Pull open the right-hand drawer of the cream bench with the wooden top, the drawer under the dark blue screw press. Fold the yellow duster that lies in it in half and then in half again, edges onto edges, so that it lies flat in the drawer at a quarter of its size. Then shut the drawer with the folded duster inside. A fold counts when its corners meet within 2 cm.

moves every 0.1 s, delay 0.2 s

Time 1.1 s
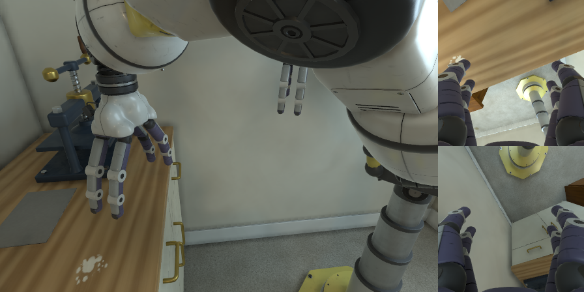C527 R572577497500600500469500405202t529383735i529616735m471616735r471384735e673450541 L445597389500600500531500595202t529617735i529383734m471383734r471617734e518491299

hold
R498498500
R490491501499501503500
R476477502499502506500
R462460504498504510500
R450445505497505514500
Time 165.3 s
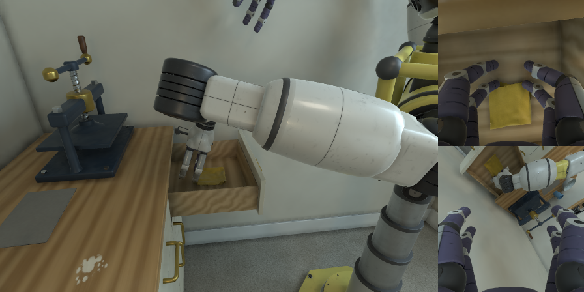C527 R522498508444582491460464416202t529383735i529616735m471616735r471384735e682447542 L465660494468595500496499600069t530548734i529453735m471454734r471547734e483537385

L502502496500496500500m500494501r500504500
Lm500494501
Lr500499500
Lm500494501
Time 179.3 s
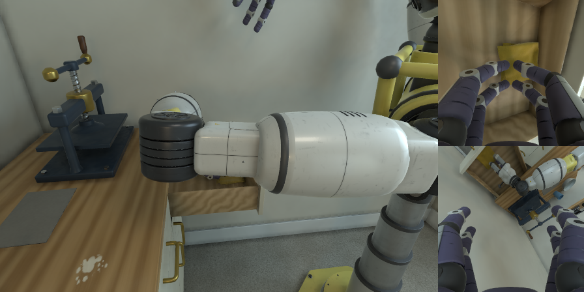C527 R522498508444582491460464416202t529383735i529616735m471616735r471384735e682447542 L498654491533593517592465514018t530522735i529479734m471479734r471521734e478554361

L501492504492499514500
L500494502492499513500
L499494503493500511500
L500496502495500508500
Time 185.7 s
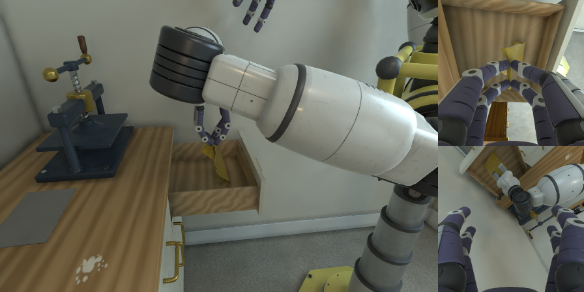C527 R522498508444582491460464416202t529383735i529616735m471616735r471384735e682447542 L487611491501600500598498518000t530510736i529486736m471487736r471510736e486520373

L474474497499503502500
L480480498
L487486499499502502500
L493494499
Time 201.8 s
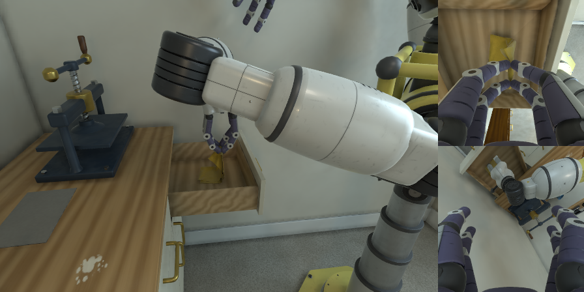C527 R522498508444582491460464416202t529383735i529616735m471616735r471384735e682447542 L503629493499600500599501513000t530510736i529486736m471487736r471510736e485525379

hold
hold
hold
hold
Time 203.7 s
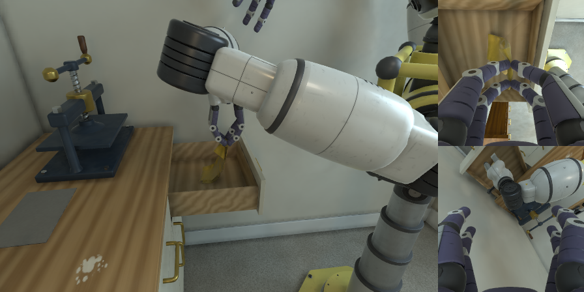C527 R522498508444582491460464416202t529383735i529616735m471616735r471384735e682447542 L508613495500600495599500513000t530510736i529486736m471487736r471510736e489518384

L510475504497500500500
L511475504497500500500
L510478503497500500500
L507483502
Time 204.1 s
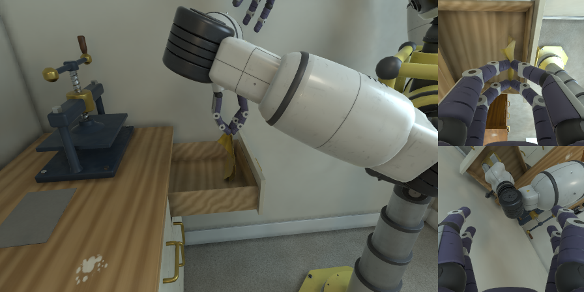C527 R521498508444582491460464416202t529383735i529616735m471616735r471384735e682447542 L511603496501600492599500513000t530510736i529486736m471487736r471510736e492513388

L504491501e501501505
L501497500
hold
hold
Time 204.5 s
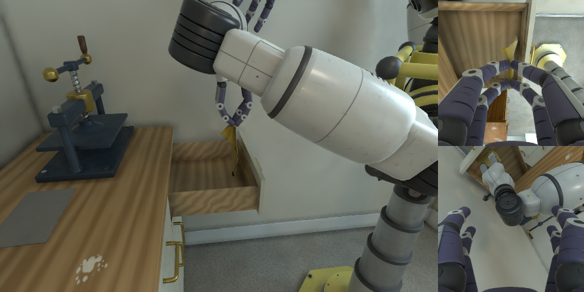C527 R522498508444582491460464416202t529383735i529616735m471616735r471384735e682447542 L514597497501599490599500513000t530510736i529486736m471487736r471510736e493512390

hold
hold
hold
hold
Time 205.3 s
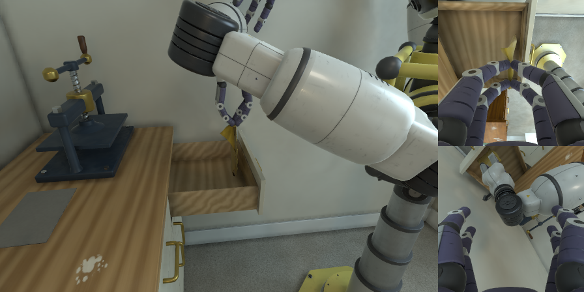C527 R522498508444582491460464416202t529383735i529616735m471616735r471384735e682447542 L514597497501599490599500513000t530510736i529486736m471487736r471510736e492512390

hold
hold
hold
hold
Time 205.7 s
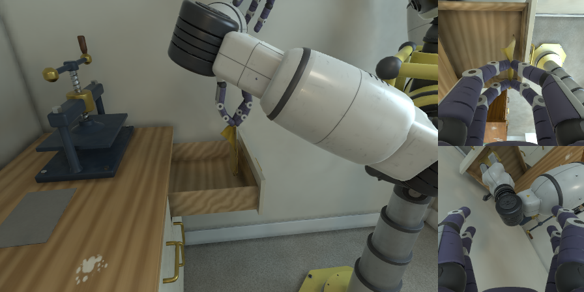C527 R522498508444582491460464416202t529383735i529616735m471616735r471384735e682447542 L514597497501599490599500513000t530510736i529486736m471487736r471510736e492512390

hold
hold
hold
hold
hold
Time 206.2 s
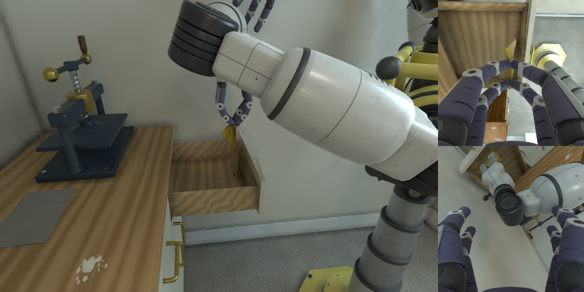C527 R522498508444582491460464416202t529383735i529616735m471616735r471384735e682447542 L514597497501599490599500513000t530510736i529486736m471487736r471510736e492512390

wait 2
L498507500
L496514500
L490518499
L484515498
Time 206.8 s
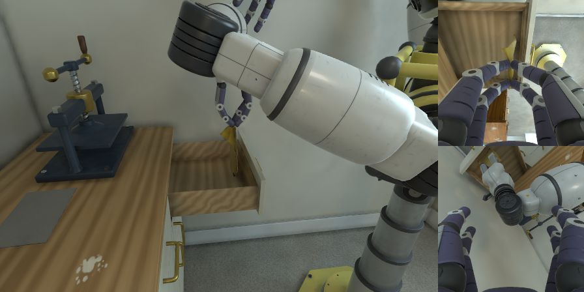C527 R522498508444582491460464416202t529383735i529616735m471616735r471384735e682447542 L513600497501599490599500513000t530510736i529486736m471487736r471510736e492514390

L480514498
L479513498
L479512498
L478511497
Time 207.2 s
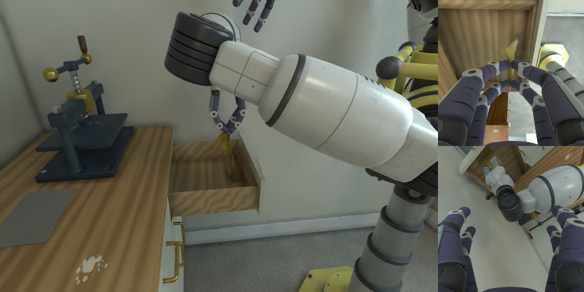C527 R521498508444582491460464416202t529383735i529616735m471616735r471384735e682447542 L504607496502599490599500513000t530510736i529486736m471487736r471510736e490518388

L477513497e497505496
L477514498
L477514498
L478514498
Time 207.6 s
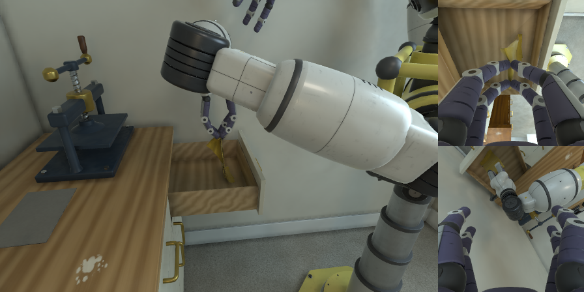C527 R522498508444582491460464416202t529383735i529616735m471616735r471384735e682447542 L496612495502599489599499513000t530510736i529486736m471487736r471510736e488521386

L479516498
L480518498
L481519497
L482520497
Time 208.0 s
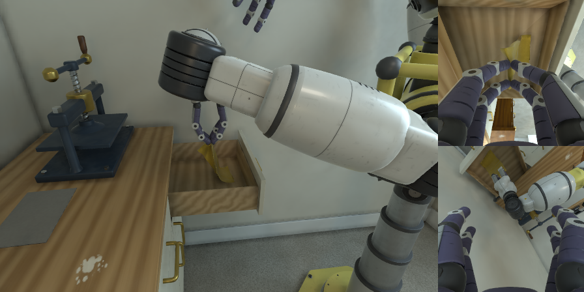C527 R522498508444582491460464416202t529383735i529616735m471616735r471384735e682447542 L486619494502599489599499513000t530510736i529486736m471487736r471510736e486526385

L482521498
L483520499
L485517499
L489514498e499503500
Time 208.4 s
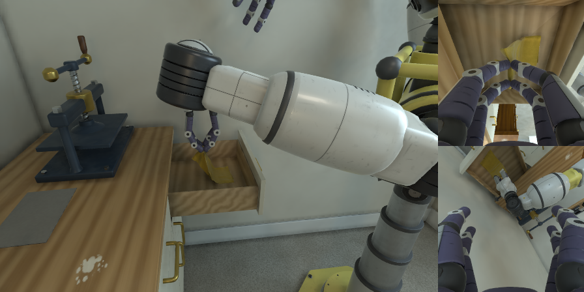C527 R522498508444582491460464416202t529383735i529616735m471616735r471384735e682447542 L479627493502599489599499513000t530510736i529486736m471487736r471510736e484531385

L494507499e500499500
L498502500
hold
hold
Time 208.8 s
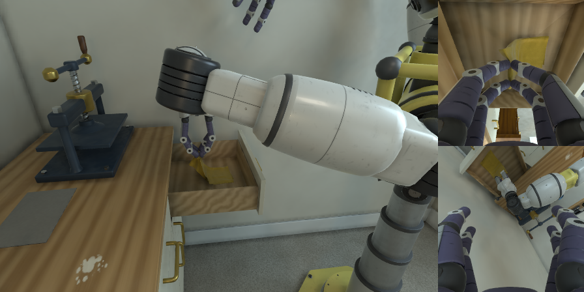C527 R522498508444582491460464416202t529383735i529616735m471616735r471384735e682447542 L476631492502599489599500513000t530510736i529486736m471487736r471510736e484532385

hold
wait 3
L506494501
L512488503
L518483504
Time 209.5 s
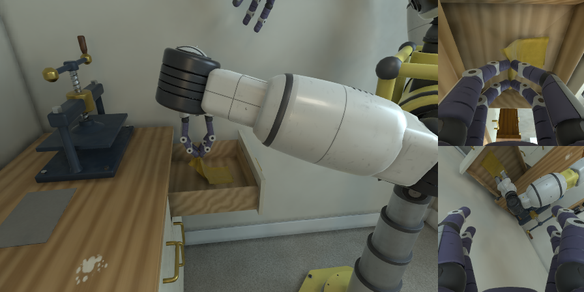C527 R521498508444582491460464416202t529383735i529616735m471616735r471384735e682447542 L476631492501599490599500513000t530510736i529486736m471487736r471510736e484532384

L519483504
L519483504
L519482506
L518483509
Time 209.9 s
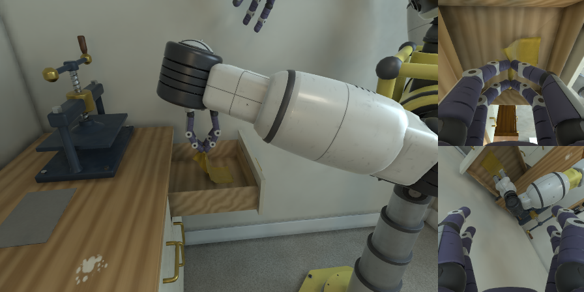C527 R521498508444582491460464416202t529383735i529616735m471616735r471384735e682447542 L485623494501599490599501513000t530510736i529486736m471487736r471510736e486528385

L514487512
L509493515
L504497518
L502499519
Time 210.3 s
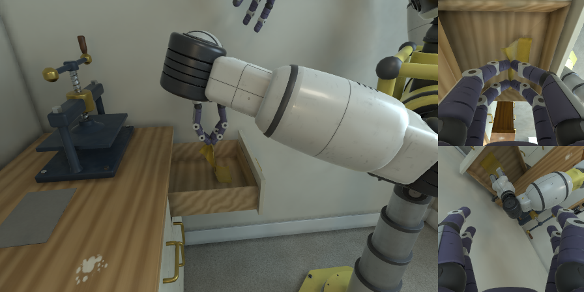C527 R522498508444582491460464416202t529383735i529616735m471616735r471384735e682447542 L490617499501599490599501513000t530510736i529486736m471487736r471510736e488525390

L501499519
L501499518e507497518
L501499518
L501499518
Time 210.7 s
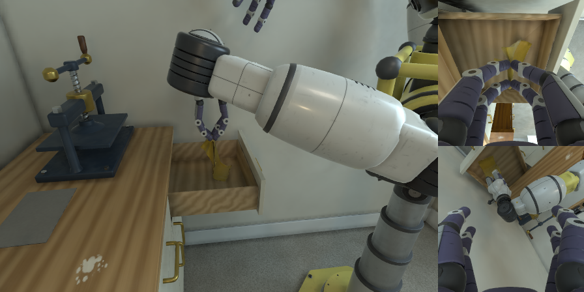C527 R521498508444582491460464416202t529383735i529616735m471616735r471384735e682447542 L491617506502599489599500513000t530510736i529486736m471487736r471510736e490526399

L501500515
L501500509
hold
hold
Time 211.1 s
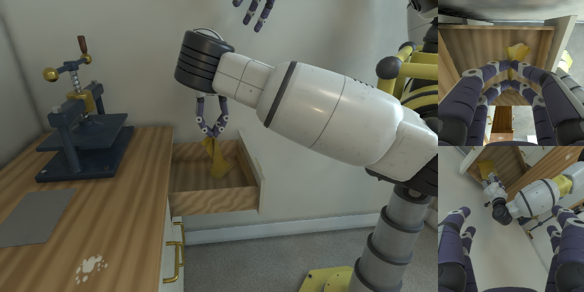C527 R521498508444582491460464416202t529383735i529616735m471616735r471384735e682447542 L491617513502599489599500513000t530510736i529486736m471487736r471510736e492526405

hold
hold
hold
hold
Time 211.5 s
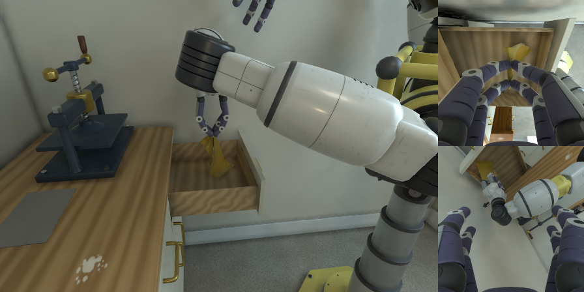C527 R521498508444582491460464416202t529383735i529616735m471616735r471384735e682447542 L491617513501599490599500513000t530510736i529486736m471487736r471510736e492526404

hold
hold
hold
hold
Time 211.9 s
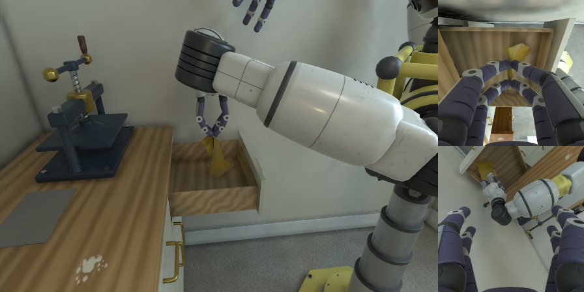C527 R522498508444582491460464416202t529383735i529616735m471616735r471384735e682447542 L491617513501599490599500513000t530510736i529486736m471487736r471510736e492526404

hold
L499493497
L499485494
L499476490
L499472488
L496471487
L493473486
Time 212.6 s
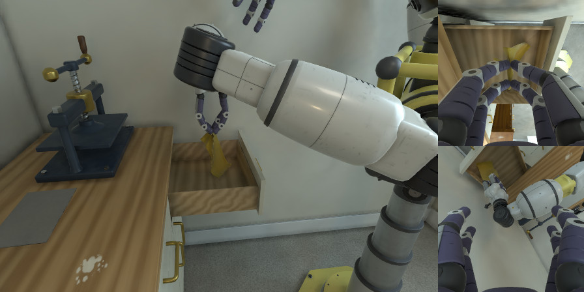C527 R522498508444582491460463416202t529383735i529616735m471616735r471384735e682447542 L491608509501600490599500513000t530510736i529486736m471487736r471510736e492522400

L486478485
L479485485e499493489
L473491485
L470495486
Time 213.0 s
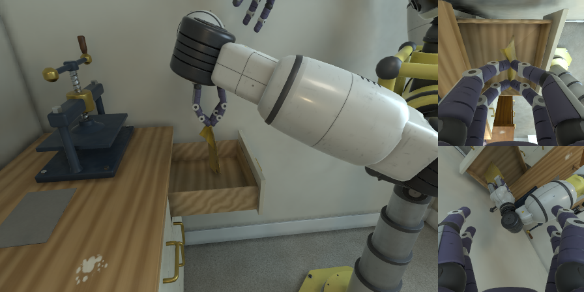C527 R522498508444582491460463416202t529383735i529616735m471616735r471384735e683447542 L487599504501600491599500513000t530510736i529486736m471487736r471510736e491518394

L470497487
L471498487
L474498488
L477499490
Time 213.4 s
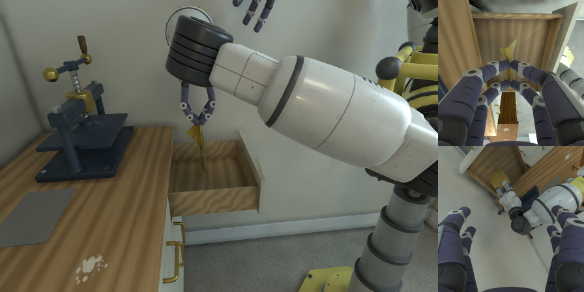C527 R521498508444582491460463416202t529383735i529616735m471616735r471384735e682448542 L475597498502599490599499513000t530510736i529486736m471487736r471510736e489519389

L480500492
L481501492
L482501492
L482501493e499499497
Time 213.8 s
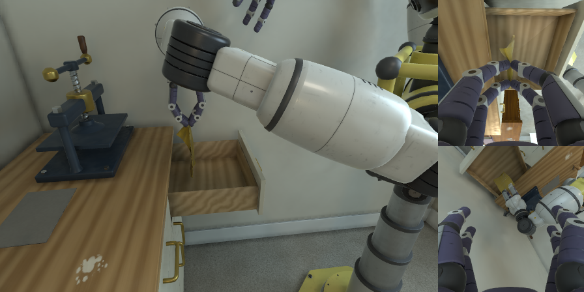C527 R522498508444582491460464416202t529383735i529616735m471616735r471384735e682448542 L464597493502599490599499513000t530510736i529486736m471487736r471510736e488521387

L484501494e500498498
L486501495
L492501497
hold
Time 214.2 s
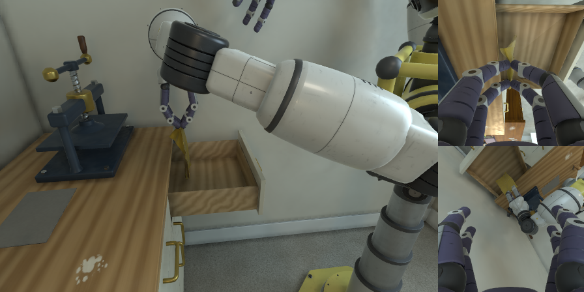C527 R522498508444582491460464416202t529383735i529616735m471616735r471384735e682448542 L458597490502599490599499513000t530510736i529486736m471487736r471510736e488521386

hold
hold
hold
hold
